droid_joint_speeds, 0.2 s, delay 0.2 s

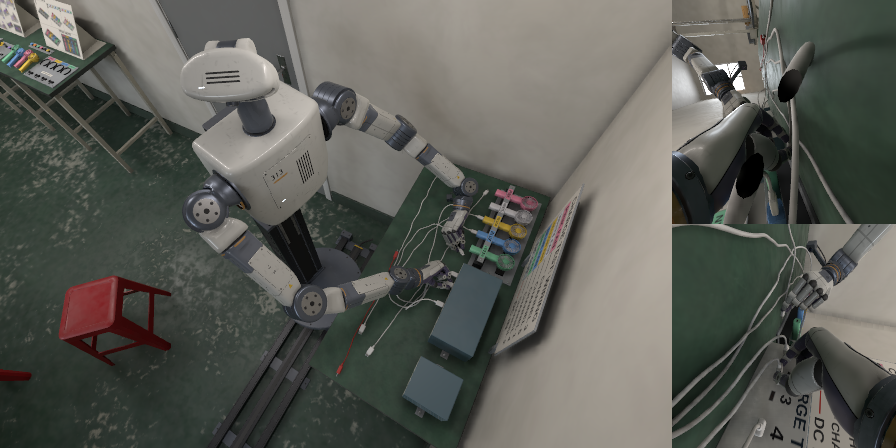R joints 48 -1 -100 57 -39 -9 34, 548 197 50, 78 24 -58, -28 96 2, 2, tips 16 35 124, 16 59 125, 6 45 62, -10 43 56, -22 41 51. L joints 10 41 -22 54 -56 65 2, 498 355 12, 75 -30 -58, 35 94 -4, 0, tips 14 -37 124, 17 -59 125, 7 -44 69, -10 -40 60, -21 -40 55. Torso joints 860. Base. Camera 647 -280 1214, -41 30 -86, 73 68 -11

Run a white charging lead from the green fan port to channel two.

[0.00, 0.01, 0.00, 0.01, 0.00, -0.01, 0.00, 1.00, 0.000, 0.000, 0.000, 0.000, 0.000, 0.000, 0.000, 0.000, 0.000, 0.000, 0.000, 0.000, 0.000, 0.000, 0.000, -0.15, 0.05, 0.07, 0.24, 0.04, -0.19, 0.12, 1.00, 0.006, -0.034, -0.025, 0.008, 0.035, -0.030, 0.000, 0.000, -0.009, 0.000, 0.000, 0.000, -0.002, -0.004, -0.006, 0.000, 0.000, 0.000, 0.00]
